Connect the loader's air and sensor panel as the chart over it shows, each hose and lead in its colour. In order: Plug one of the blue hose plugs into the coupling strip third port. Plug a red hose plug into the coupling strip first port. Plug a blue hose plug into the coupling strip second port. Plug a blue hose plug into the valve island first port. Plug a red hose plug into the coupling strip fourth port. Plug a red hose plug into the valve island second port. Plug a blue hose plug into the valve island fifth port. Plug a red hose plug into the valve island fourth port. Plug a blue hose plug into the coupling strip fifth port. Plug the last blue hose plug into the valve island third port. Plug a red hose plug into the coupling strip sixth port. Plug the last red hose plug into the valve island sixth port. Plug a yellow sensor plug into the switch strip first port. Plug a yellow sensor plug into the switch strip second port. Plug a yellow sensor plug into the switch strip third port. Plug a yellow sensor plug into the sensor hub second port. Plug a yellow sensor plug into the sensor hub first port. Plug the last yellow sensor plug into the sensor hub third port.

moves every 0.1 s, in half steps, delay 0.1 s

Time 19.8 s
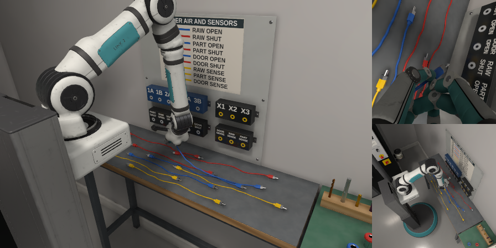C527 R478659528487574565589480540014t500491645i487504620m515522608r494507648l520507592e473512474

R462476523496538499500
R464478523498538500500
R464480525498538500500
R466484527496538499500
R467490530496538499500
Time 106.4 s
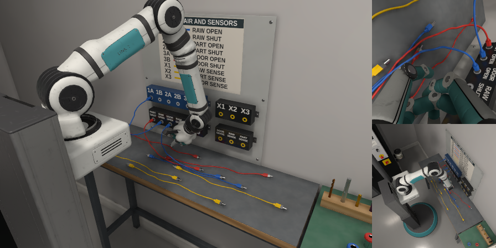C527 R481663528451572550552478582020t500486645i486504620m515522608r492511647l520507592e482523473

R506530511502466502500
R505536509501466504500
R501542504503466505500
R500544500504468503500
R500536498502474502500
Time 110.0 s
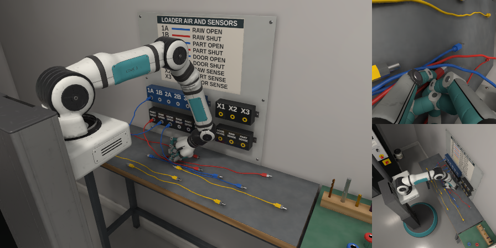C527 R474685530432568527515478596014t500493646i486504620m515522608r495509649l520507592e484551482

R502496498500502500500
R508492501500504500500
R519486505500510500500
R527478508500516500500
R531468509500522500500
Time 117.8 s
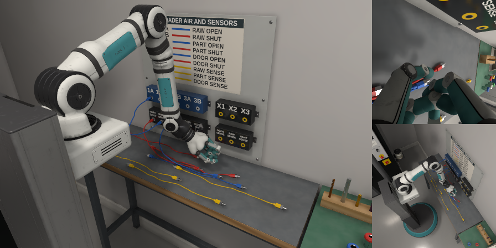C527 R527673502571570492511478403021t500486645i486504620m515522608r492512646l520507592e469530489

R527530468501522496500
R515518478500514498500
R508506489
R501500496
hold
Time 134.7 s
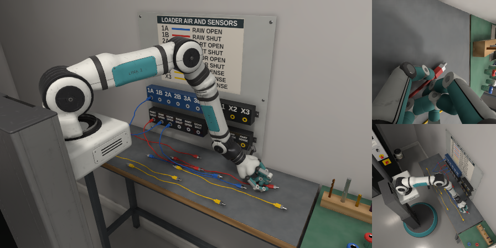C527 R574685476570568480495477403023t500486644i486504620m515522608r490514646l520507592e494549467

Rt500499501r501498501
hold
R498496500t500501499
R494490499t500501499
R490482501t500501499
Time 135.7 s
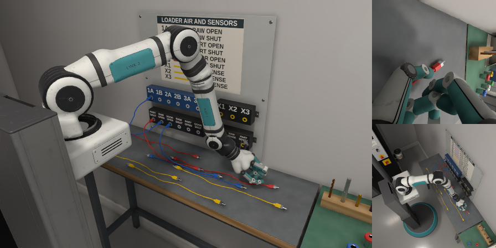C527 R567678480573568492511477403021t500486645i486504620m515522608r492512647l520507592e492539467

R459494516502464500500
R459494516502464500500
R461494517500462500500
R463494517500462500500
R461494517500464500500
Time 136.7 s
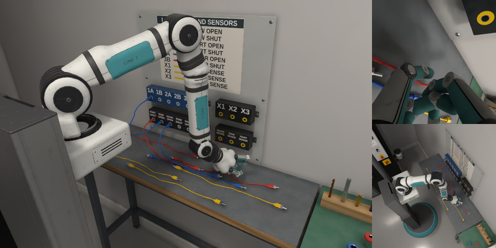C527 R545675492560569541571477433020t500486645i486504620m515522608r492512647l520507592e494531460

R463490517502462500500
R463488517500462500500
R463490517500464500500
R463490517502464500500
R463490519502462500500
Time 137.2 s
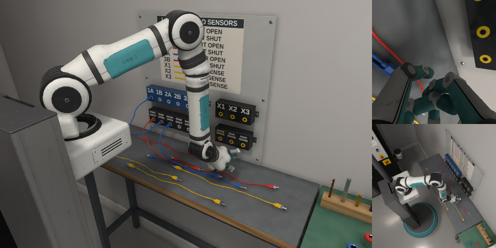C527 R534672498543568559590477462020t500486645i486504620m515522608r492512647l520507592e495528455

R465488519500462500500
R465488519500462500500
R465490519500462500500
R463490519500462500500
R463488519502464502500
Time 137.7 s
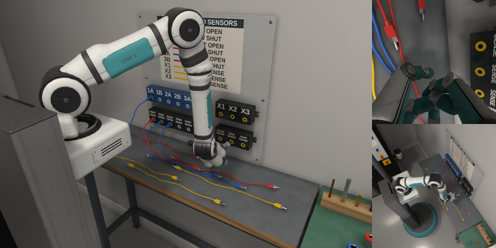C527 R524670504519568570597477496020t500486645i486504620m515522608r492512647l520507592e495526453

R463488519502464502500
R465490519500462500500
R465490521500462500500
R463488521500462500500
R463488521500462500500
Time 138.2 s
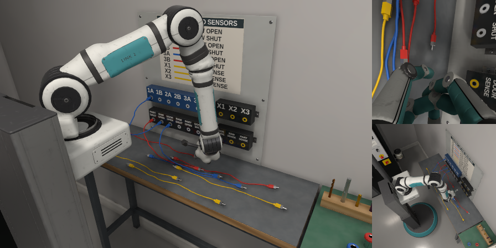C527 R513667509493569572592477531020t500486645i486504620m515522608r492512647l520507592e494525454

R465490521502464500500
R463494521502464502500
R463502521500462502500
R465510521500462500500
R462520523500464500500
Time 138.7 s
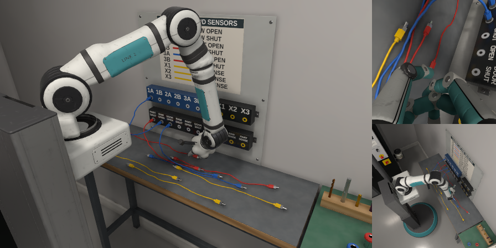C527 R502667515468568566576477561020t500486645i486504620m515522608r492512647l520507592e493528459

R462524523500464500500
R463526521500464500500
R463526521500464500500
R465526521500464500500
R467522517500468500500
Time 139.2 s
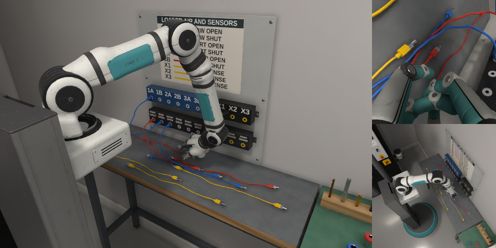C527 R491675521447568550550478583020t500486645i486504620m515522608r492512647l520507592e492538468

R476516513500478500500
R485510508500486500500
hold
R498498500
hold
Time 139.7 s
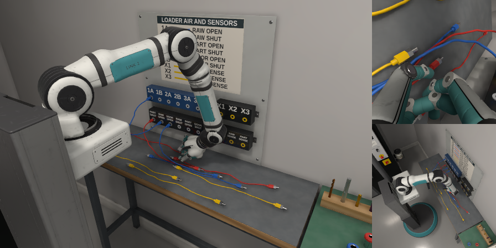C527 R488678523441568543540478589020t500486645i486504620m515522608r492512647l520507592e490542472

hold
R491512507502500498500
R482524514504502499500
R478530515502502498500
R482528514502502498500
R485518508
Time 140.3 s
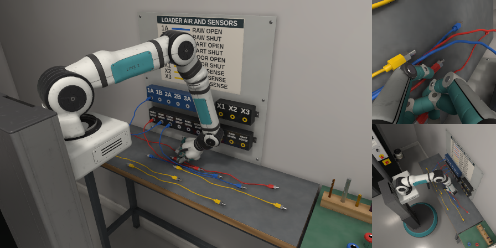C527 R484683526443568545540476588020t500486645i486504620m515522608r492512647l520507592e489547475

R489508504
R496502501
R498502500
hold
hold
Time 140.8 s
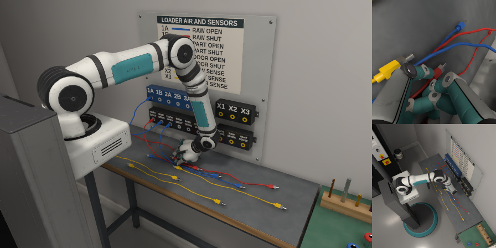C527 R483685528443568546541476588020t500487644i486504620m515522608r492512647l520507592e489548476

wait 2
Rt500507501r505493499
hold
Rt500508500r505493498
Rt500511496r506490495
Rt500516490r506487493
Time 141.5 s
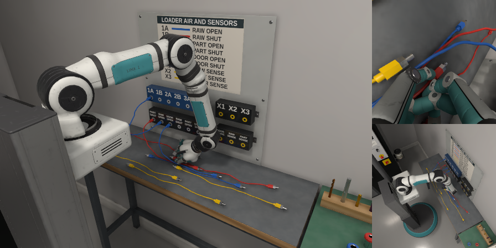C527 R483685528443568546541475588015t500492647i486504620m515522608r495510648l520507592e489548476

Rr507484491
Rt500511492r505483490
Rt500508494r504481490
Rt500505495
hold
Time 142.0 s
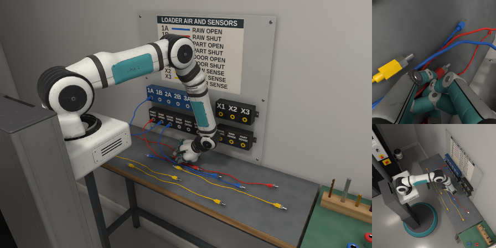C527 R483685528443568546541475588014t500494645i486504620m515522608r494510649l520507592e489548476

hold
hold
R498494500
R500484502
R499468510500504498500
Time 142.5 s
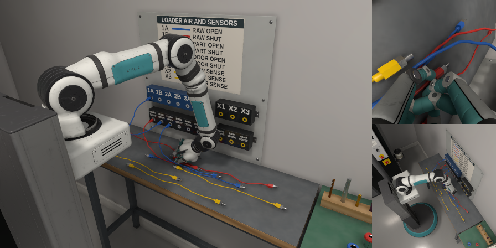C527 R483684528443568546541475588015t500491645i486504620m515522608r493507648l520507592e488547476

R494452515500512498500
R483440520498522500500
R474432525496530501500
R470430526496534499500
R468430524498536500500
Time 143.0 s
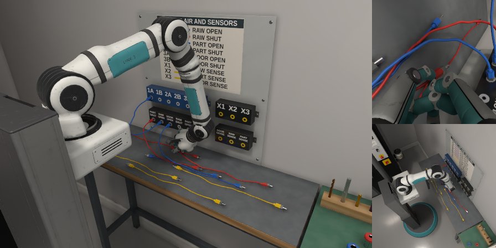C527 R479670534453570554557477579015t500491646i486504620m515522608r493507648l520507592e481528477

R471438520498536500500
R473448516496536499500
R476464513496538499500
R481478507498538500500
R484484502498536500500
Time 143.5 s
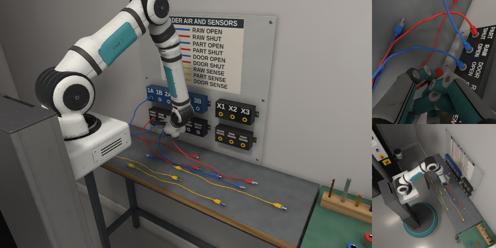C527 R472656540475572565581478555014t500491645i486504620m515522608r493507648l520507592e469512479

R484486502496538499500
R482488501496538499500
R482488501496536499500
R486490500496538499500
R488492500496538499500
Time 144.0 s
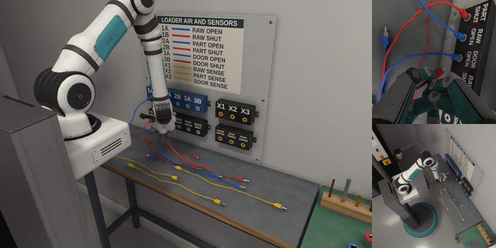C527 R468653541499575567595480524014t500492645i486504620m515522608r493507648l520507592e457506482

R492494501496538499500
R498496502494538501500
R504500501494538501500
R508502501494536501500
R508502501493536503500
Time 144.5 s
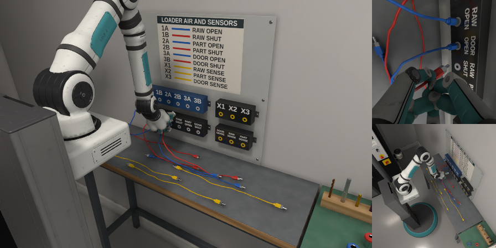C527 R468653541522578559598481490014t500491645i486504620m515522608r492507648l520507592e446504486

R508502503493536503500
R513506508495532503500
R518512517496524501500
R523516526498514502500
R524516530
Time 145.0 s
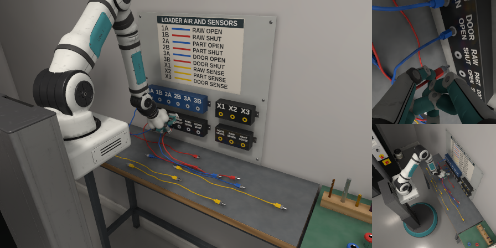C527 R472656545534582547592482464015t500491646i486504620m515522608r492507648l520507592e442507490

R521512523500502500500
R514508514
R505502507
R502498500
hold
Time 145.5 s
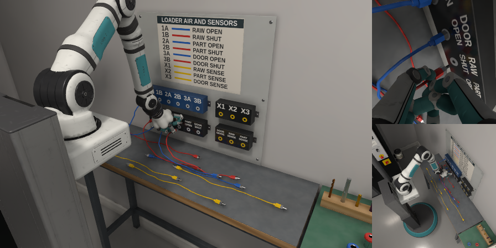C527 R475659550535582546591483463014t500491646i486504620m515522608r492507648l520507592e444510492

hold
hold
hold
hold
R501498496
hold
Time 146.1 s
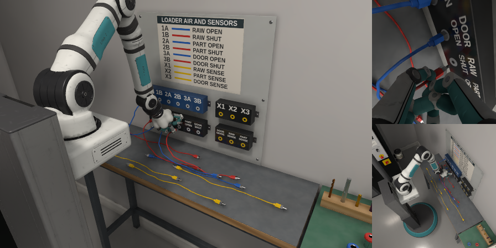C527 R476659550535582546591483463014t500491645i486504620m515522608r492507648l520507592e444510492

hold
hold
R508496499505486495500
R512496502509474491500
R508498501509482495500
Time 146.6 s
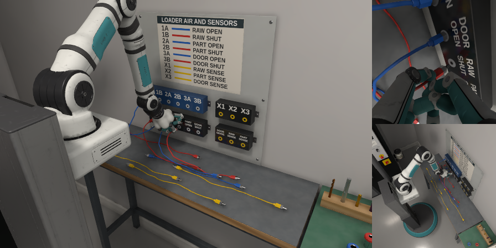C527 R477658551533579552594480471014t500492645i486504620m515522608r492507648l520507592e446511491

R504498501
R504498501500498500500
R502498500
R502498500
R504498503
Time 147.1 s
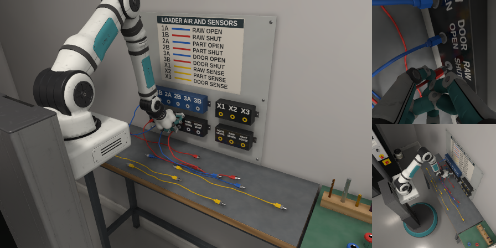C527 R478658552531578554595480474015t500491646i486504620m515522608r492506648l520507592e447511491

hold
hold
hold
R507496507
R514496514
R517496519
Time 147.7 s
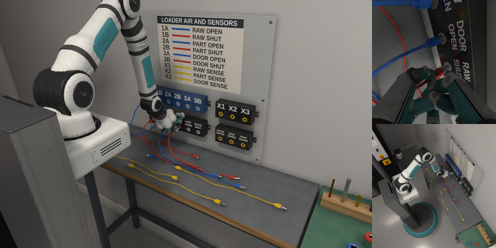C527 R478658553531578554595480474015t500491646i486504620m515522608r492506648l520507592e448512491

R517498521t500507496
R517496521t500511493r506485491
R517496519t500515491r506485490
R512498514t500518489
Rt500521487r506484490
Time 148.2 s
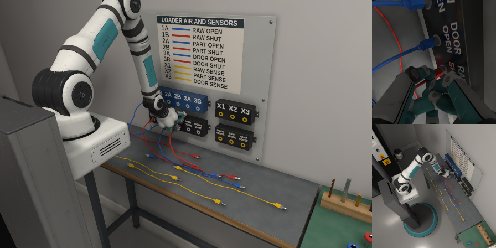C527 R480658555530579554595481475015t500490646i486504620m515522608r491505648l520507592e448512491

R507496505t500524485
R502496498t500525483
R502498498
hold
hold
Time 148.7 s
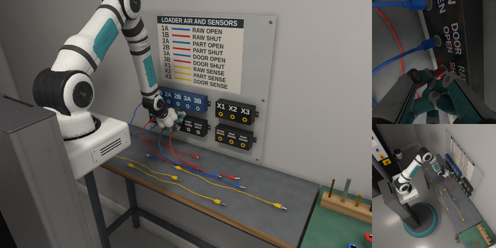C527 R479658554531578554595481475014t500493646i486504620m515522608r491507649l520507592e448512491

Rt500491503r501501498
Rt500485503r501510501
Rr503512501
Rt500486502r502511500
Rt500495500r499500498
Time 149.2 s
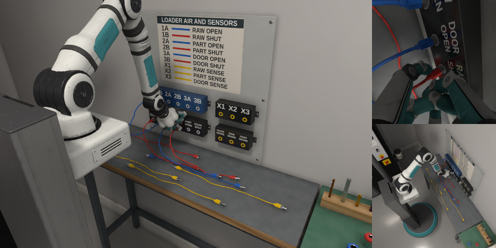C527 R480658555531578554595480474029t500478649i486504620m515522608r494518649l520507592e448512491

Rt500504497r498495498
Rt500510496r498494499
Rt500509495
Rt500507496
Rt500505496
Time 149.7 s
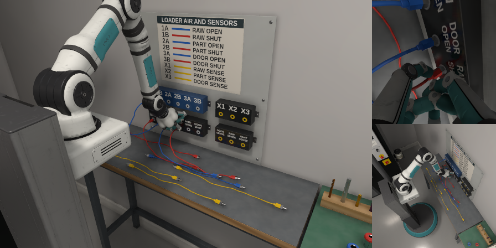C527 R480658555531578554594480474021t500486644i486504620m515522608r492512647l520507592e448512491

Rt500504496
Rt500503497
R501496496
R499490494
R498484488
R499476478500506500500
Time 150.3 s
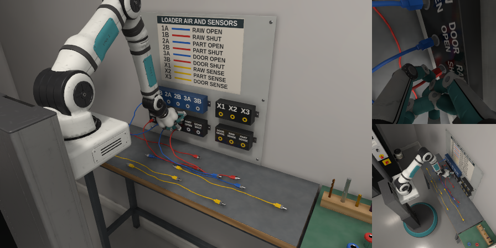C527 R479657554531578554594480474018t500491640i486504620m515522608r492512647l520507592e448510490

R507470469502512500500
R520472460502520498500
R533480454502528498500
R540488451502534498500t500499501
R544494450502536498500
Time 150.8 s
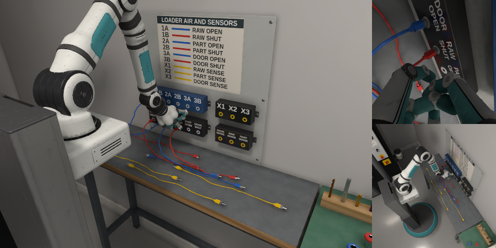C527 R486650543543577548587480454018t500491640i486504620m515522608r492512647l520507592e447505486

R546500450503536496500t500499501
R546506450503536496500t500499501
R546516450501536496500t500499501
R546520450501536496500t500499502
R546522450503536496500t500499502
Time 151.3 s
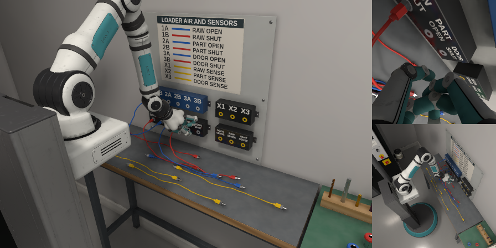C527 R498653531557575533568479429019t500489641i486504620m515522608r492512647l520507592e451508487

R544524450503534496500t500499502
R546524450501534496500t500498502
R545522452501536496500
R545522452501536496500t500498501
R545522452501536496500
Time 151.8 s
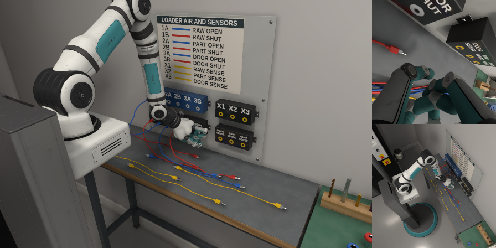C527 R511660517568573513540479411020t500487644i486504620m515522608r492512647l520507592e458516489

R546526450499536496500
R546530450499536496500
R545534452499534496500
R545540452499534496500
R543544454501534496500
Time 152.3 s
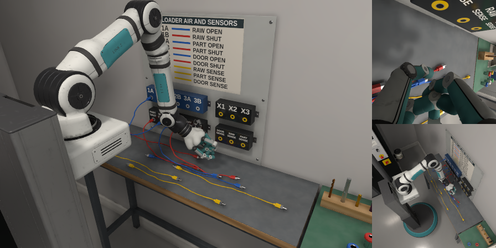C527 R524669504571570489507477403021t500486645i486504620m515522608r492512647l520507592e467527490

R538542459501530496500
R529532470498520498500
R517520480498514498500
R508508489
hold
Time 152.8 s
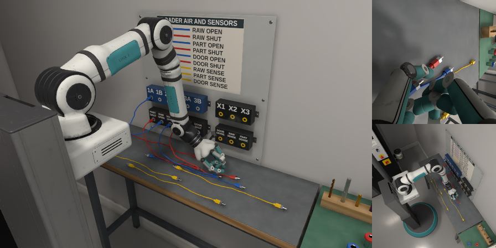C527 R532678495568568473485477404021t500486645i486504620m515522608r492512647l520507592e472537490

hold
R498498498
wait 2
R513510494
R524524489498498502500
R526530488
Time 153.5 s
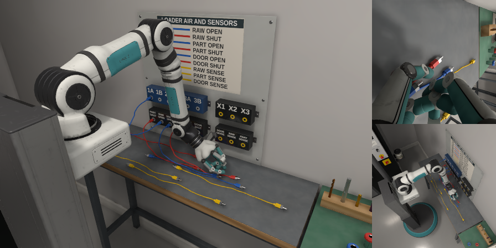C527 R535680494568568473486476404021t500486645i486504620m515522608r492512647l520507592e474540489

R524528489498498502500
R517518492
R511510496500500500500
hold
hold
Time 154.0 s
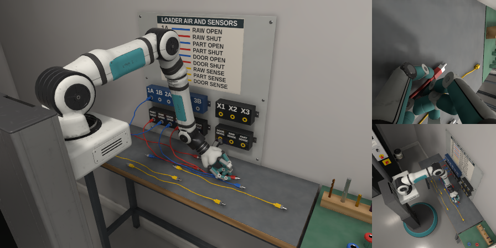C527 R539685493568568473487475404021t500486645i486504620m515522608r492512647l520507592e477545488

R500498498r499499500
hold
Rt500508500r502496500
Rr504493499
Rt500506500
Rt500508498
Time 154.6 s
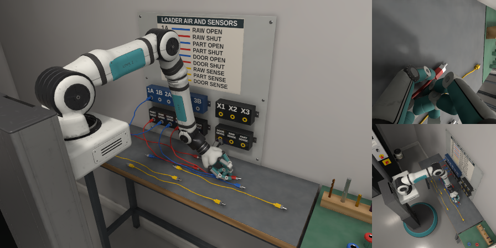C527 R539685493568568473487475404016t500491646i486504620m515522608r494510648l520507592e477545488

Rt500513493
R501500496t500516489
Rt500512491
Rt500509493
Rt500506494
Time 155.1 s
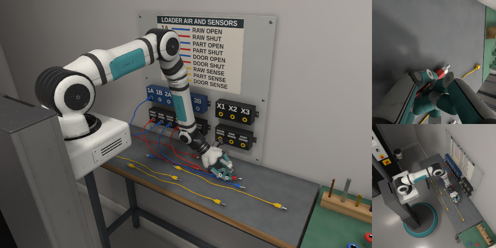C527 R539685493568568473487475404013t500498643i486504620m515522608r494513649l520507592e477545487

hold
hold
hold
hold
R498490498
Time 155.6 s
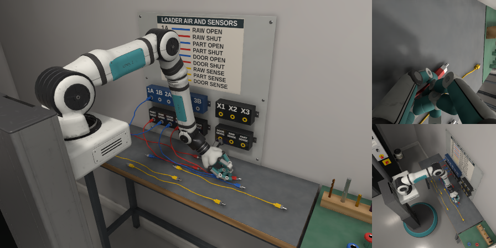C527 R539685493568568473487475404014t500496642i486504620m515522608r494513649l520507592e477545487

R494478499500498500500
R478466501502494500500
R458458500502488502500
R433456502501482504500
R415458504501476506500
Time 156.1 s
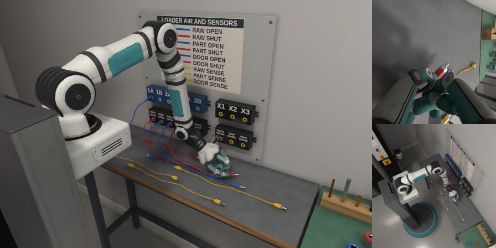C527 R532677493569569478494476403014t500496642i486504620m515522608r494513649l520507592e472533488

R404460504501474506500
R402460504501474506500
R404460504501474506500
R404460504501472506500
R404460504501472508500
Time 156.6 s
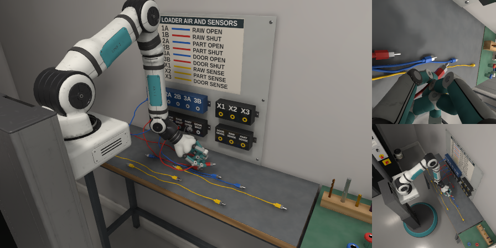C527 R506666495568573496520477405014t500497642i486504620m515522608r494513649l520507592e457518490

R406460506501474508500
R411458515501474506500
R418454524499472506500
R430448538499472506500
R440444552499472506500
